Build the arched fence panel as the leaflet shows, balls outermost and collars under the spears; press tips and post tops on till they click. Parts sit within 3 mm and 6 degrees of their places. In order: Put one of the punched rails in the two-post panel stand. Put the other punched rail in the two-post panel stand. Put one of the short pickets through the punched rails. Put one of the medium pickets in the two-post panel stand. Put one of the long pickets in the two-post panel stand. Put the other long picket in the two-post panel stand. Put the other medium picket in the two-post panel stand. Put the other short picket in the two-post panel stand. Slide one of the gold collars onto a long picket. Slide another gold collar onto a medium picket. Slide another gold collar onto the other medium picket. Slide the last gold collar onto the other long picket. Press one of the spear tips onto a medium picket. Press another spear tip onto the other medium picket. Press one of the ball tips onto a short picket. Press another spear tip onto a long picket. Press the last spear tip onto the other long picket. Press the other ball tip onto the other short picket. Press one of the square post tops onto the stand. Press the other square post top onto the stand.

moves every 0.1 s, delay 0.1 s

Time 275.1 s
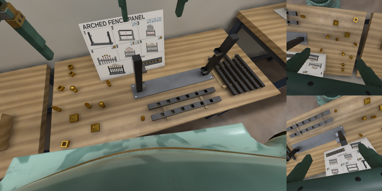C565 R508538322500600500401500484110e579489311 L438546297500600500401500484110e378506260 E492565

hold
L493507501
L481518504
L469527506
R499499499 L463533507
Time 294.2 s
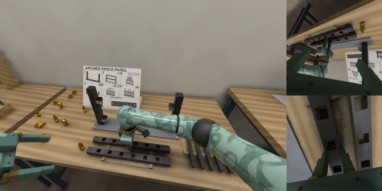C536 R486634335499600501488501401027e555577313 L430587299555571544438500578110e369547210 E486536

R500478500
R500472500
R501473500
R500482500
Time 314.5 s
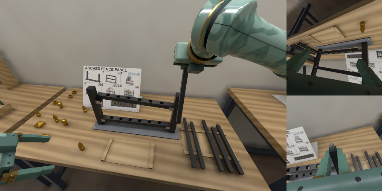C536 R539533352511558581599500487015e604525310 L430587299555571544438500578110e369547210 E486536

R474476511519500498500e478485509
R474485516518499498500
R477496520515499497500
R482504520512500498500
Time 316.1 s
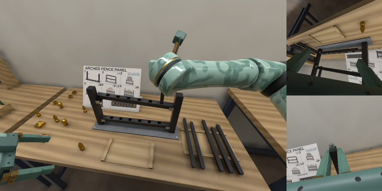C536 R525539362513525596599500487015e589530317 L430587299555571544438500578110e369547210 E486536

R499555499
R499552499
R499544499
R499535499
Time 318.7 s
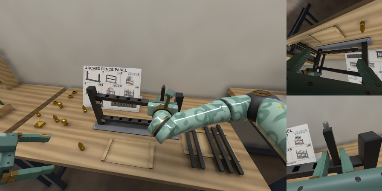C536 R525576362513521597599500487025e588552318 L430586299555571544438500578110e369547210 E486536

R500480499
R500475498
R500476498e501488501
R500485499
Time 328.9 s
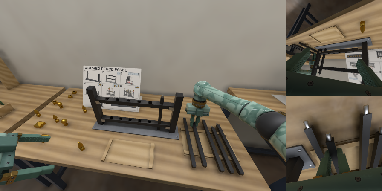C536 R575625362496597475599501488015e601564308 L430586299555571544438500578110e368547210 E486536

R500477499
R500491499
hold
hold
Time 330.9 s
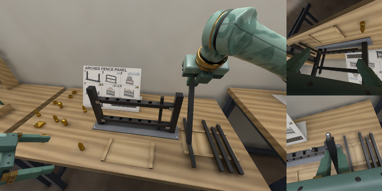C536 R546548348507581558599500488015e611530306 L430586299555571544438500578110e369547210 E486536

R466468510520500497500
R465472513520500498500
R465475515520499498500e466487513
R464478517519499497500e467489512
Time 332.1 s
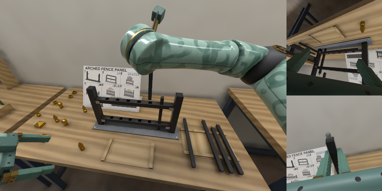C536 R510525364512525596599500487015e575522320 L430587299555571544438500578110e369547210 E486536

hold
R501499499
R501501500
R501504500
R501509501
R501515500
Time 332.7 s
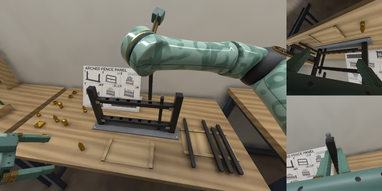C536 R511526364512525596599500487015e575523320 L430587299555571544438500578110e369547210 E486536

R501522500
R500529499
R500538499
R500547500
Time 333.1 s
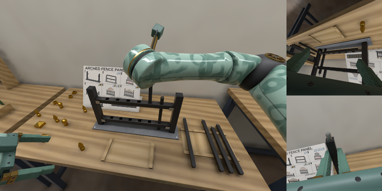C536 R511536364512526596599500487015e575528321 L430587299555571544438500578110e369547210 E486536

R500552500499501500500
R501552499
R500546499
R500537499
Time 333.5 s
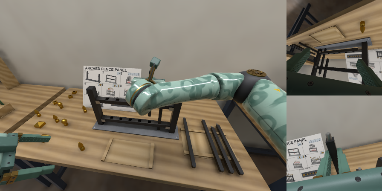C536 R511557364513526596599500486015e575539322 L430587299555571544438500578110e369547210 E486536

R500530499
R500528498
R500528499
R500528499
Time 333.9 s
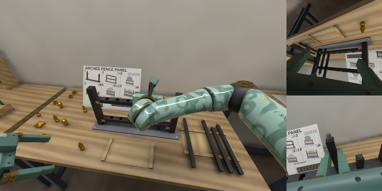C536 R511571364513526596599500486015e574547321 L430587299555571544438500578110e369547210 E486536

R500521499
R500509499
hold
R500499499
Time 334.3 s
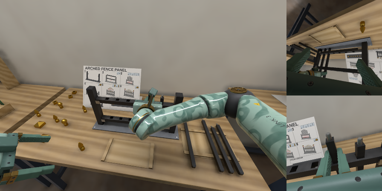C536 R511580364513526596599500486015e574551321 L430587299555571544438500578110e369547210 E486536

hold
R500499499500499500513
hold
R501500499500500500500
R501500500
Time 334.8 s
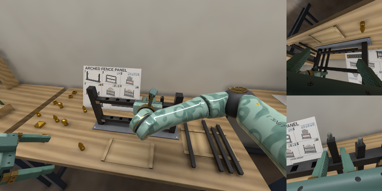C536 R511580364512526596599500487028e574551321 L430587299555571544438500578110e369547210 E486536

hold
hold
hold
hold
R498496485e498504500
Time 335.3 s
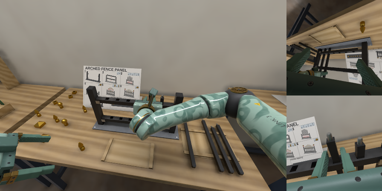C536 R511580364513526596599500487028e574551321 L430587299555571544438500578110e369547210 E486536

R499493470498500500500e498512498
R510499469492500501500e510512496
R523507476486500502500
R531513482482500503500
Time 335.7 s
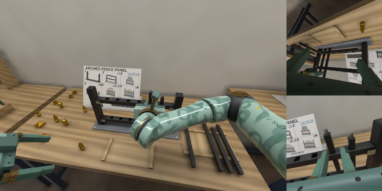C536 R513579354512533593599499487028e575554320 L430587299556571544438500578110e369547210 E486536

R534516486481500503500
R534517488480500503500
R535517488480500503500
R535517489480500504500
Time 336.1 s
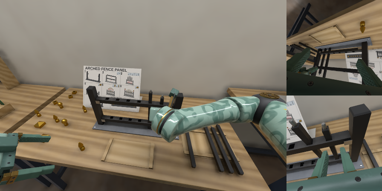C536 R527586349510558581599500488028e591553316 L430587299556571544438500578110e369547210 E486536

R536518490480500504500
R537519491480499503500
R538519491480499503500
R539520493480499503500
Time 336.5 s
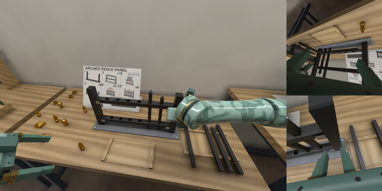C536 R542594345506579561599501489028e609551307 L430587299556571544438500578110e369547210 E486536

R539520495481499504500
R537519499481499504500
R535519502481499503500
R530520508481500503500
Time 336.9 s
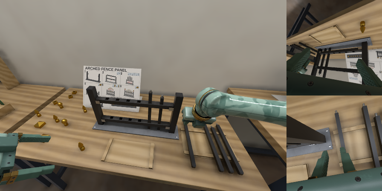C536 R558603344501593536599503490028e623549295 L430587299555571544438500578110e368547210 E486536

R525520514480500503500
R517519522480500502500
R510519528481500501500
R505518532481500501500
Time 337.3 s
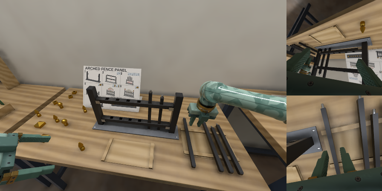C536 R567611351497600508599503489028e622550295 L430587299555571544438500578110e368547210 E486536

R502517533481500501500
R496516530482500500500
R490514525485500500500
R491508515491500499500
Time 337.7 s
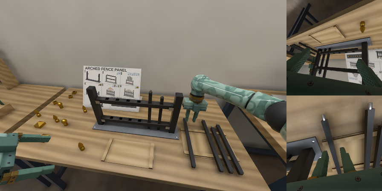C536 R567619364496598480599502488028e604555309 L430587299555571544438500578110e368547210 E486536

hold
hold
hold
R500509497
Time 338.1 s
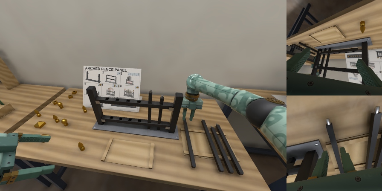C536 R565620367496597475599501488028e594556315 L430587299555571544438500578110e368547210 E486536

R500517494
R500521493
R500521493
R499520494
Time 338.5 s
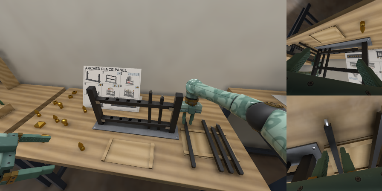C536 R565627365497597475599500488028e594559314 L430587299555571544438500578110e368547210 E486536

R500517495
R500510497
hold
R499500499501500500500
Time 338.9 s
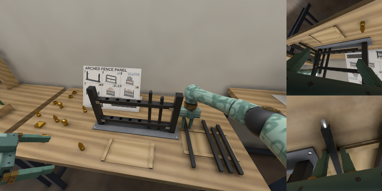C536 R565633363497597475599500488028e594562312 L430587299555571544438500578110e369547210 E486536

hold
hold
R501499500500500500472
hold
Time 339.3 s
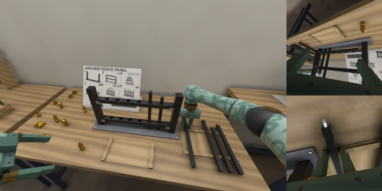C536 R565633363497597475599500488028e595563312 L430587299555571544438500578110e369547210 E486536

hold
hold
R500497500
R500485500
R500471500e508483501
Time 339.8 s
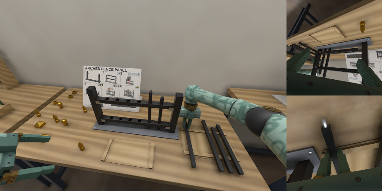C536 R565632363497597476599500488015e595562312 L430587299555571544438500578110e369547210 E486536

R500463499
R500465499
R500478499
R500491500
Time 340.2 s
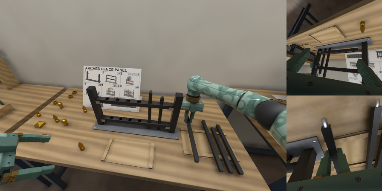C536 R565619363497597476599500488015e599556312 L430587299555571544438500578110e369547210 E486536

hold
hold
R501485491501500499500
R502470482504500499500
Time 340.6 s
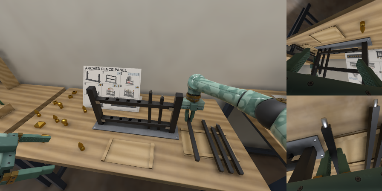C536 R565618363497597476599500488015e599555312 L430587299555571544438500578110e369547210 E486536

R504459476506500499500
R503455473506500500500
R502453473507500500500
R501452474508500499500
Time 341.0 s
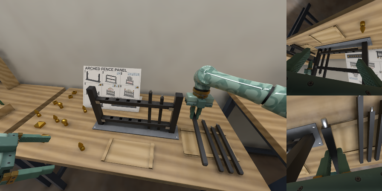C536 R566601353498599486599500488015e611547306 L430587299555571544438500578110e369547210 E486536

R498451474508500499500
R496451475509500498500
R493451477511500498500
R490451479512500498500
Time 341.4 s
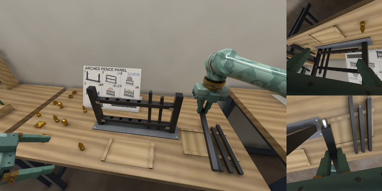C536 R566581343501600501599500488015e620539298 L430587299556571544438500578110e369547210 E486536

R485450482514500498500
R480451486516500498500
R476455492518500497500
R474459498518500497500
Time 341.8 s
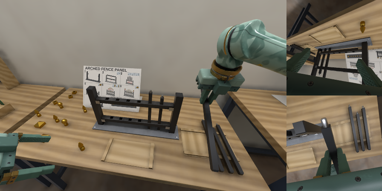C536 R559561336503597524599500488015e621531296 L430587299555571544438500578110e368547210 E486536

R472463503518500497500
R471466507518500498500e478474513
R469469511519500498500
R467472514519499498500
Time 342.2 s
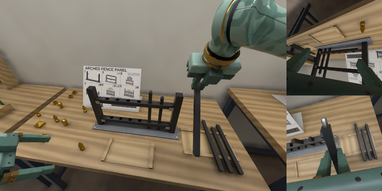C536 R547546338507587549599499487015e613521301 L430587299555571544438500578110e369547210 E486536

R464476517518499497500
R462479519518500497500
R460481521519500498500
R459482523519499498500
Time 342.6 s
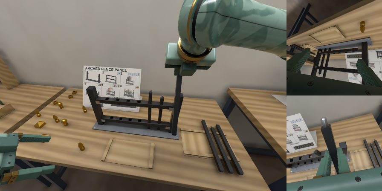C536 R532537346510570571599499487015e599513308 L430587299555571544438500578110e369547210 E486536

R458484524518499497500
R456485525518500497500
R455486526519500497500
R455487526519499498500e455515514 Le500501500
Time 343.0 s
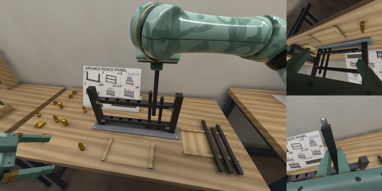C536 R513530356512548587599499486015e581511315 L430587299555571544438500578110e369547210 E486536

R460489523517499498500
R467491519514499498500
R480494511509499498500
hold
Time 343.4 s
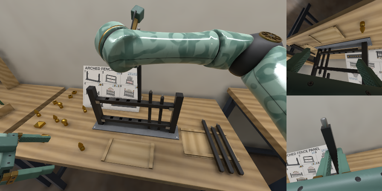C536 R497525365513527596599500487015e564516319 L430587299555571544438500578110e369547210 E486536

hold
hold
hold
hold
R501502501
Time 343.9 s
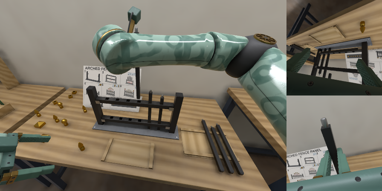C536 R497525365512525596599499488015e562517319 L430587299555571544438500578110e369547210 E486536

R502506502
R502512501
R501516500
R500523500
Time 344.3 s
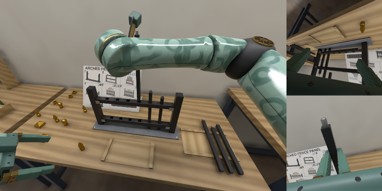C536 R497528366512525596599499488015e562518319 L430587299555571544438500578110e369547210 E486536

R500531499
R500541499
R501550499
R501554499
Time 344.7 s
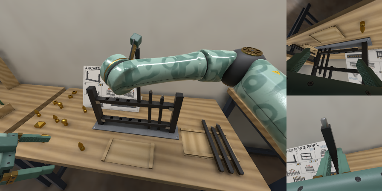C536 R497541366512525596599500487015e562525321 L430587299555571544438500578110e369547210 E486536

R501552499
R500544499
R500535499
R500530499
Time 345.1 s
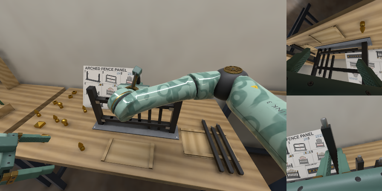C536 R497563366512525596599500487015e561537322 L430587299555571544438500578110e369547210 E486536

R500528499
R501528499
R501526499
R500516499
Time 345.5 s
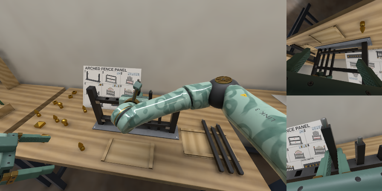C536 R497576366512525596599500487015e560544322 L430587299555571544438500578110e369547210 E486536

R500505499
hold
hold
hold
hold
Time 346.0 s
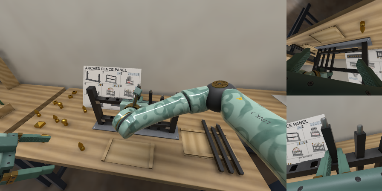C536 R497580366512526596599500487015e559546322 L430587299555571544438500578110e369547210 E486536

hold
R501499499
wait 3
R500500500500500500513
Re498497500
hold
hold
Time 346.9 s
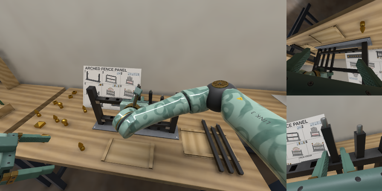C536 R497581366512526596599500487028e559546322 L430587299555571544438500578110e369547210 E486536

R501499499
hold
hold
hold
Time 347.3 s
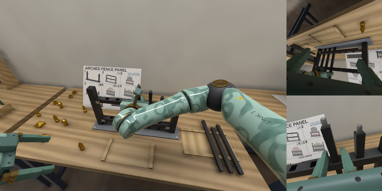C536 R497580366512526596599500488028e559546322 L430587299555571544438500578110e369547210 E486536

R500496485
R502494469498500500500
R516500463491500501500e516507500
R533508466485500502500e530493500
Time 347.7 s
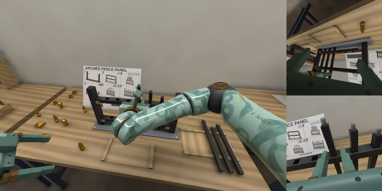C536 R498579358512528595599499488028e560547322 L430587299555571544438500578110e369547210 E486536

R544513470482501503500e540484499
R547514473481501503500e546488495
R547516475480501503500
R547517477479501503500
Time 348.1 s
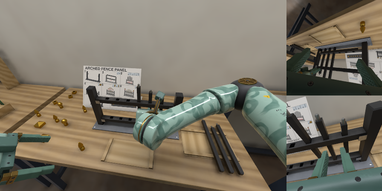C536 R516584346510552585599500488028e576544322 L430586299556571544438500578110e369547210 E486536

R547517482479501502500
R546517487480500502500e558510472
R545518492480500503500e556510467
R545519497480501503500
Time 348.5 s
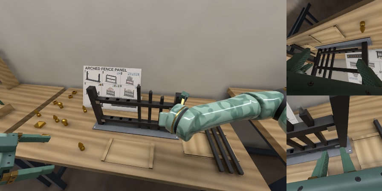C536 R535592340508575566599500488028e600546313 L430587299556571544438500578110e369547210 E486536

R544519502480501503500
R543519506480500503500
R543519511480500503500
R542519514480500503500
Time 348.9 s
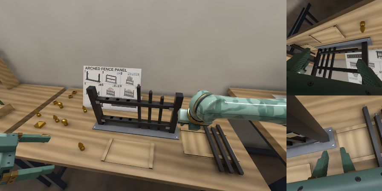C536 R554600341505591542599500487028e619547299 L430587299555571544438500578110e369547210 E486536

R541519518481500503500
R541520520481499502500
R541520522481499502500
R541519522480500503500
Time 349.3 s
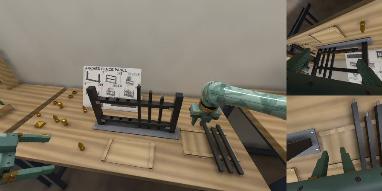C536 R571609350502599514599500488028e624547293 L430587299555571544438500578110e369547210 E486536

R540519522481500503500
R540518522482500502500
R537517520483500501500
R531514517485500501500
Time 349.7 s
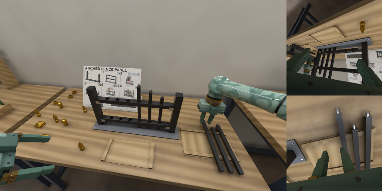C536 R588617359497599485599501487028e617550300 L430587299555571544438500578110e368547210 E486536

R518508509492500500500
R507502503
hold
R500499500
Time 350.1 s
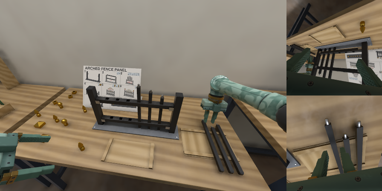C536 R594620363496597475599501487028e609553307 L430587299555571544438500578110e369547210 E486536

R500500500500500500500
hold
R499504498
R498514496
